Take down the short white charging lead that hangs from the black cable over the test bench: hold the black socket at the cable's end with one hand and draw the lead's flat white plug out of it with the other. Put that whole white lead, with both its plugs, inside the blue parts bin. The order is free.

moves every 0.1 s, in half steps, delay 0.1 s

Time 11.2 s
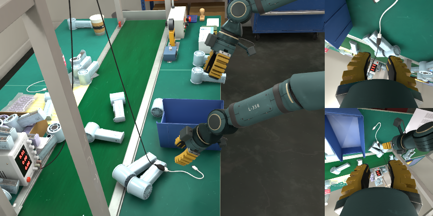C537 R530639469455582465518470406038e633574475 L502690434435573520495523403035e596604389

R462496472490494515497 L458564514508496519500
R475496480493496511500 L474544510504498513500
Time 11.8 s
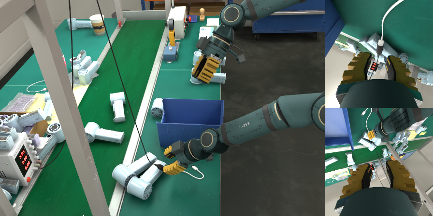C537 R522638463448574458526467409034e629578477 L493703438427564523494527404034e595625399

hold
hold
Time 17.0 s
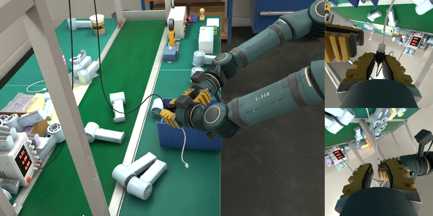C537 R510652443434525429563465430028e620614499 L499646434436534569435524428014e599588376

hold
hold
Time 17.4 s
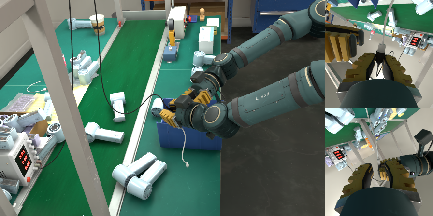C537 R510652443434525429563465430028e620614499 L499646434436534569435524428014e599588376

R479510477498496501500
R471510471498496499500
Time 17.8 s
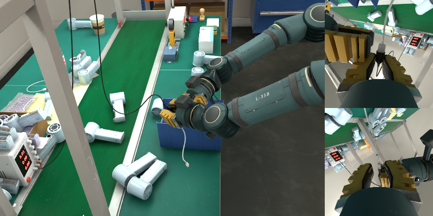C537 R506654439436525427564464432028e615617495 L499646434436534569435524428014e599588376

R485506484
R490504488
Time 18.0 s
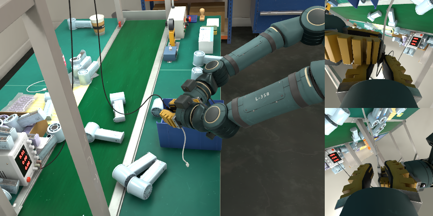C537 R503655436437525427564464432028e612618493 L499646434436534569435524428014e599588376

R494502495
hold
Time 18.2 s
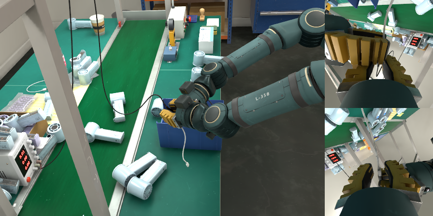C537 R502656435436525427564464432028e611619492 L498646434436534569435524428014e599588376

R500500500
R500500500498500501472
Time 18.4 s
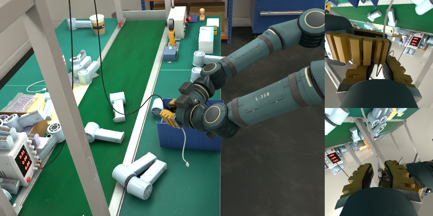C537 R502656435436525427564464432028e611619492 L499646434436534569435524428014e599588376

hold
R500500500500500500500
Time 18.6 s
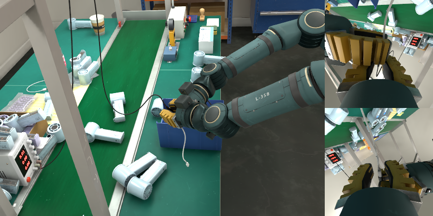C537 R502656435436524427564464432028e611619492 L498646434436534569435524428014e599588376

hold
hold
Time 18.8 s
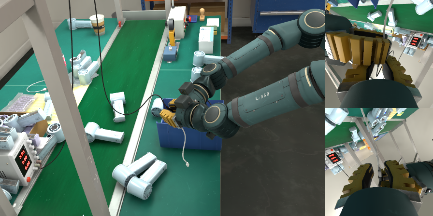C537 R502656435436524427564464432021e611619492 L499646434436534569435524428014e599588376

hold
hold
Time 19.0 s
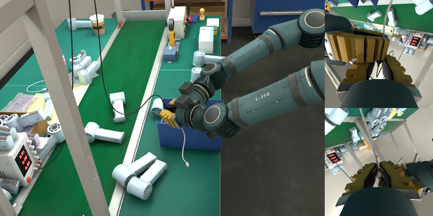C537 R502656435436524427564464432004e611619492 L498646434436534569435524428014e599588376

hold
hold
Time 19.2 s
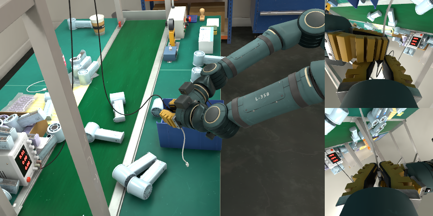C537 R502656435436524427564464432004e611619492 L498646434436534569435524428014e599588376

R502504499
R504510499
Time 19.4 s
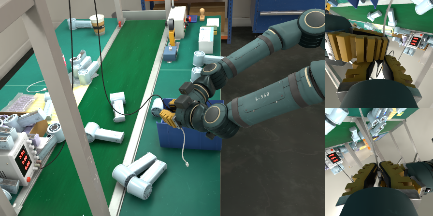C537 R502656435436524427564464432004e611619492 L498646434436534569435524428014e599588376

R508516498
R510522497
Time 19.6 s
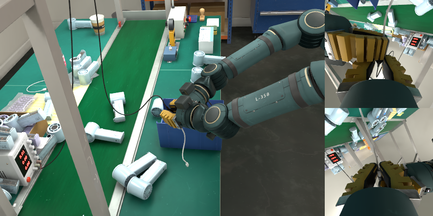C537 R502656435436524427564464432004e611619492 L499647434437535569435524428014e599588376

R512528497
R512530497
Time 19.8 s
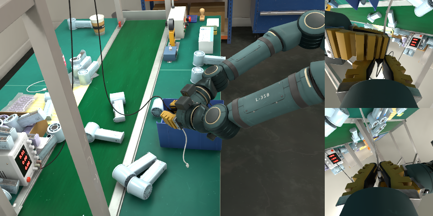C537 R503658434436524427564464432004e611621493 L499647434437535569435524428014e599588377

R508518500
R506512500
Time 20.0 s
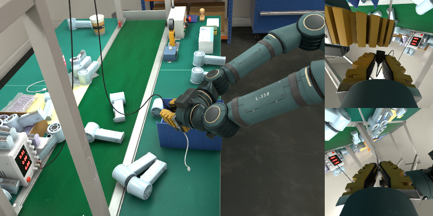C537 R505661434436524427564464432003e612622494 L499646434437534569435524428014e599588376

hold
hold
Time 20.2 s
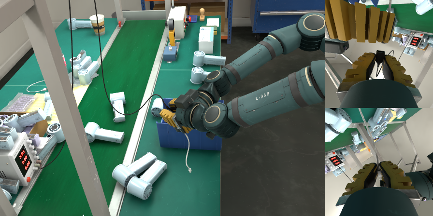C537 R505662434436524427564464432003e612623495 L499646434436534569435524428014e599588376

hold
hold
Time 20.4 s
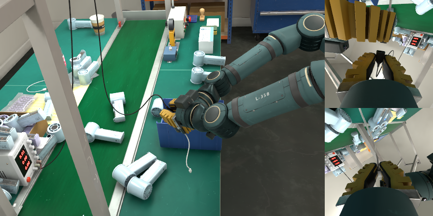C537 R505662434436524427564464432003e612624495 L498646434436534569435524428014e599588376

hold
R500498500
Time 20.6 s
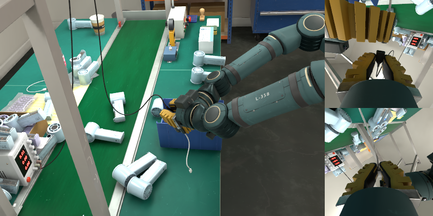C537 R505662434436524427564464432003e612623495 L499646434436534569435524428014e599588376

hold
hold
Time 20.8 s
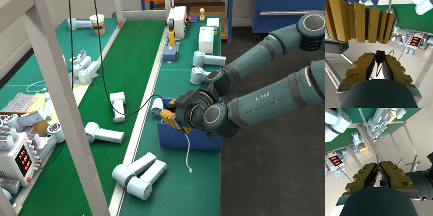C537 R505662434436524427564464432003e612623495 L499646434436534569435524428014e599588376

hold
R507496508502502499500 L492504500499498498500
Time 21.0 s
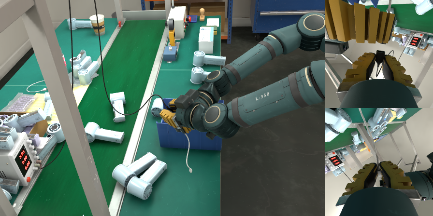C537 R505662434436524427564464432003e612623495 L499646434436534569435524428014e599588376

R516490520503504497500 L480508502499496496500
R530480539507508494500 L464516504498490494500
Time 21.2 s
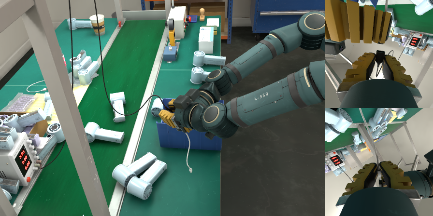C537 R506661435436525428563464431003e613623495 L497647434436535568436525427014e599589376

R538468551510512491500 L452526508498484492500
R530442554513518488500 L459548508495480489500
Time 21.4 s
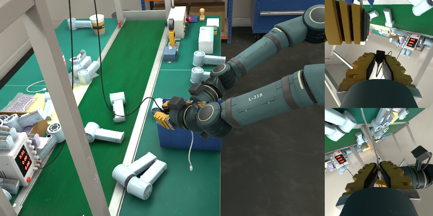C537 R510659440434529431560465428003e617618498 L492649435434537565440526424014e597592377

R514424546517522487500 L471566507494476487500e484548532
R501420539518524484500 L490580507494474485500e495542541
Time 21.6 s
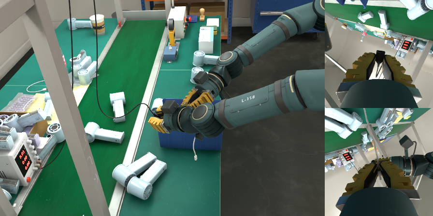C537 R513652446430535438552466422003e622608498 L488655435431542559447526420014e594597379

R495422541518526484500 L507590508494474485500
R491438547518526484500 L515590508494474487500
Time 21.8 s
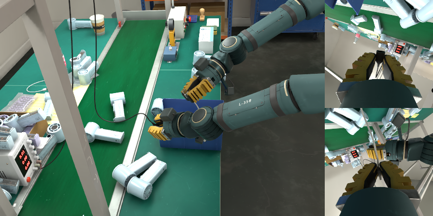C537 R513643450427544447543468415003e626595492 L488664436428547551456527414014e593602383

R489452553518526484500 L515594508494474485500
R489470560518526484500 L515592508494476485500
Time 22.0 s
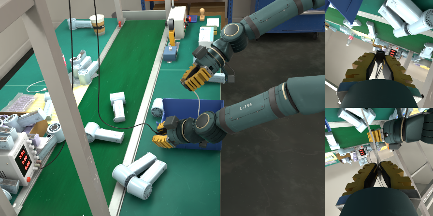C537 R512637456425551457533472410003e627585484 L490674437426552543466527410014e594606388

R489486562518526484500 L512590507494476485500
R488494566520526484500 L509588508494478487500
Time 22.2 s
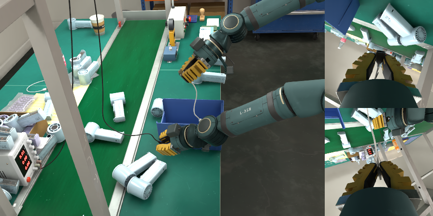C537 R511634462425558468522476405003e627579477 L491684438426557535476527407014e594611393

R487502569520526482500 L500584506495480489500
R486506567518526482500 L489570505498486492500
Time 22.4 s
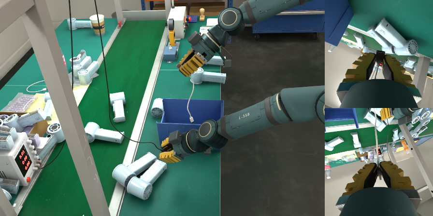C537 R510634470426565480512482402003e626577471 L491694439426561528485526405014e594618396

R488506566518526484500 L481558506498490494500
R490504564519524486500 L476548505499494496500
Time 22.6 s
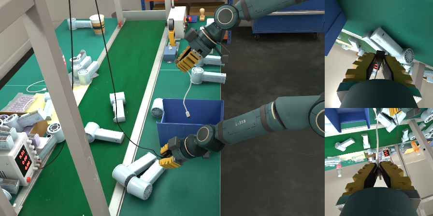C537 R508634477429570491501488401003e623576467 L490701439426563524491525404014e592625396

R490504557517522487500 L478540502499496498500
R492504542512516490500 L484526501
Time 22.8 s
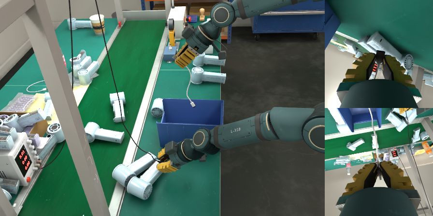C537 R507634484433574502492495400003e620577463 L487706440427565522493525403014e589633394

R497502524508508493500 L490514501500498500500
R499502511505504496500 L496506499
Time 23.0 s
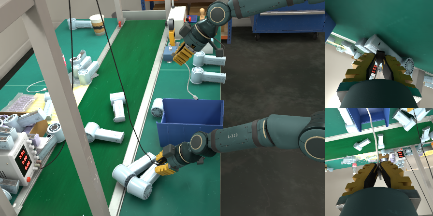C537 R507634488435576508487499401003e617578460 L486709440427565521494525403014e587639392

hold
hold
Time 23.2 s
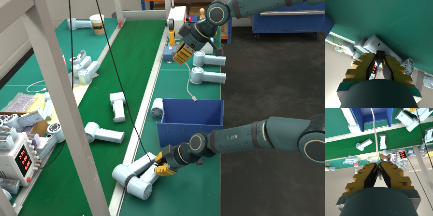C537 R507635489436576510485500401003e616579459 L485709440427565521495525403014e587641392

hold
hold
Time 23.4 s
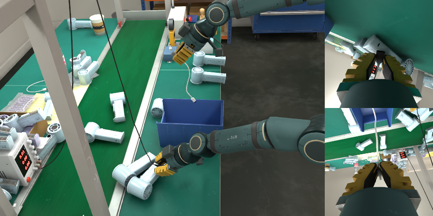C537 R507635489436576510485500401003e616579459 L485709440427565521494525403014e587641392

hold
R500502500
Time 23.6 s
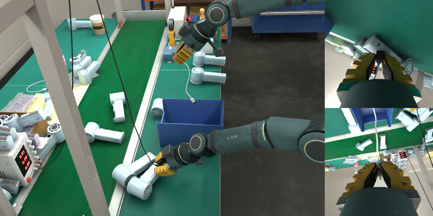C537 R507635489436576510485500401003e616579459 L485709440427565521494525403014e587641392

hold
R500502500
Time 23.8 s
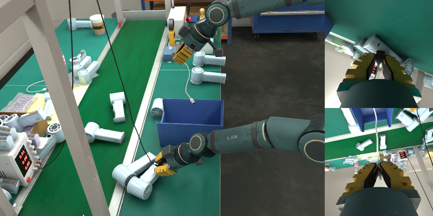C537 R507635489436576510485500401003e616579459 L485709440427565521494525403014e587641392

hold
hold
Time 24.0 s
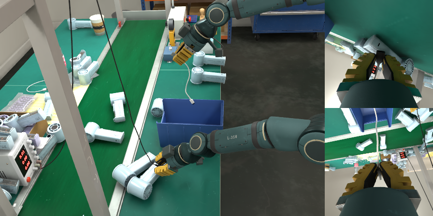C537 R507635489436576510485500401003e616579459 L485709440427565521494525403014e587640392

hold
hold
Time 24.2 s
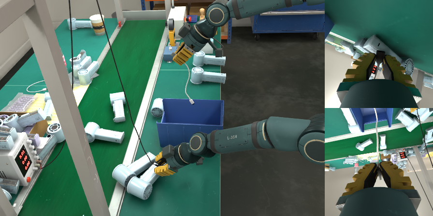C537 R507635489436576510485500401003e616579459 L485709440427565521494525403014e587640392

hold
R500510500499500498500 L500500500500500500526
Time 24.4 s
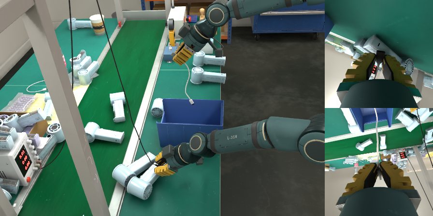C537 R507635489436576510485500401003e616579459 L485709440427565521494525403014e587640392

R500522500499500496500
R498542501498500494500
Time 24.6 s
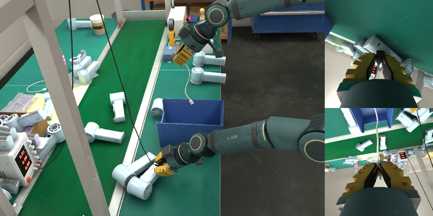C537 R507637489437577509485500401003e616579459 L485709440427565521494525403014e587640392

R498560501498500494500
R498574501500500492500
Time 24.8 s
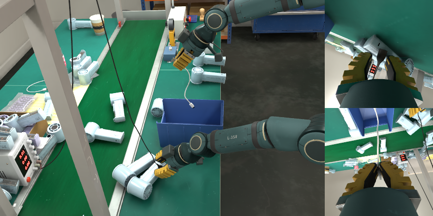C537 R506642489439579509485500401003e615581460 L485709440427565521494525403034e587640392

R500580500500500492500
R498582499498500492500 L508494500
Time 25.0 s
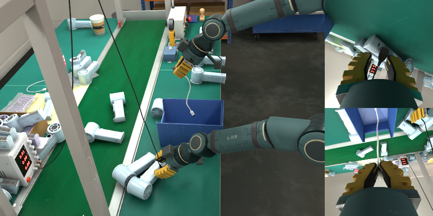C537 R506650489441580509486500401003e612583460 L485709440427565521494525403034e587640392

R498582501497500490500 L518484497500500500503
R501578502499500490500 L534470494
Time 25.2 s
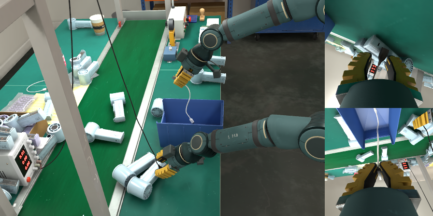C537 R506659489444582508485500401003e609587461 L487708440427565521494525403034e588639392

R500578500499500490500 L547456484498502499510
R499574498500500492500 L553444468496504499500
